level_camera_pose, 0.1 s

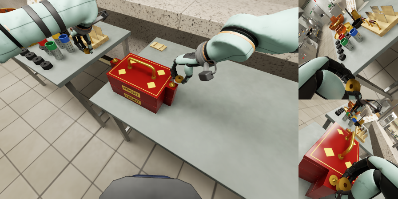R 105 313 300, 0 100 0, -67 0 75, 23, tips 13 21 104, 20 56 105, 5 56 105. L -277 311 473, 0 100 1, 91 0 -42, 22, tips 13 -20 105, 19 -54 106, 6 -55 105. Base. Camera 473, -1 83 56, 100 1 0
R526578325500600500433500575023t500500500i500500500m500500500 L431578368500600501591500458022t500500500i500500500m500500500 B500500500

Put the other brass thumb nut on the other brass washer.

R522579325500600499431501572008t500508498i500497499m500495498 L445577365500600500594500465008t500491498i499505499m500504499
